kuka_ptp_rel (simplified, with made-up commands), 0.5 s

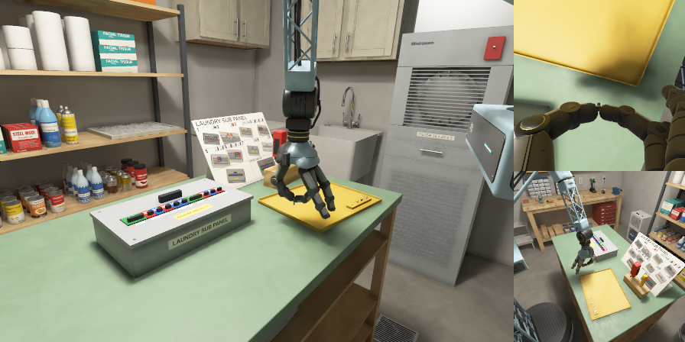R joints -12 49 -28 127 69 22 113, 544 -102 87, 0 0 -100, -99 12 0, 1, tips 0 -14 158, 30 100 173, 0 10 160, -30 110 169. Torso joints 705. Camera 252 626 424, 47 -82 -31, -86 -50 1

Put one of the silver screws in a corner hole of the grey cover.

PTP_REL {A1 -15.09, A2 2.10, A3 -3.90, A4 -7.20, A5 -8.53, A6 5.90, A7 16.47}
GRIP(0.0)
